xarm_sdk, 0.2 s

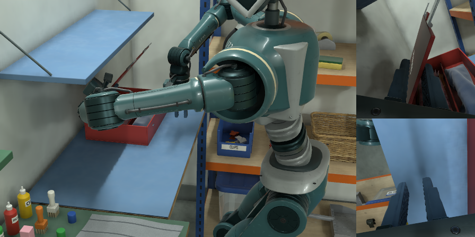R 362 -180 81, -4 -1 -100, 97 23 -4, 21. L 548 -34 214, 23 -97 1, -77 -19 -61, 18. Base. Camera -254 1274 799, 36 -83 -42, -92 -40 0
right.set_servo_cartesian([362.3, -180.5, 81.4, -177.8, 0.2, 103.2])
right.set_gripper_position(163)
left.set_servo_cartesian([548.4, -33.9, 214.2, -88.9, -52.3, -167.6])
left.set_gripper_position(138)
base.move(0.0, 0.0, 0.0)

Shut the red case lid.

right.set_servo_cartesian([362.2, -180.4, 81.7, -177.9, 0.2, 103.1])
left.set_servo_cartesian([536.2, -35.8, 207.3, -89.6, -47.6, -167.5])
left.set_gripper_position(137)
base.move(-0.1, 0.0, 0.0)
